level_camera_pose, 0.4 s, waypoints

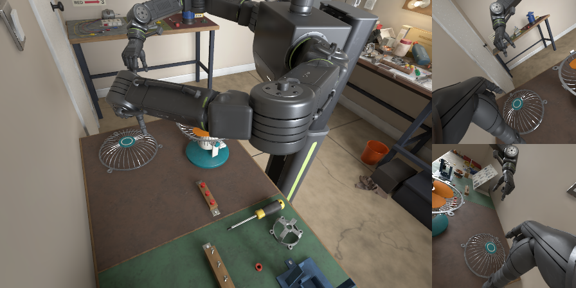R -256 407 799, 10 98 -16, -20 -14 -97, 60, tips 13 -10 103, 13 87 104, 5 36 63, -8 34 55, -18 33 50. L -198 406 518, 3 98 18, 57 14 -81, 61, tips 13 11 103, 13 -89 104, 5 -37 63, -8 -34 56, -18 -33 50. Base. Camera 651, 4 68 73, 100 -6 0
R436602450510598484480486403060t500500500i500500500m500500500r500500500l500500500 L450601379503598518557514419061t500500500i500500500m500500500r500500500l500500500 B500500500

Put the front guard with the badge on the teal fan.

R422635447510598484480486403060t500499500i500502500r500500499 L436635377503598518557514419061t500499500
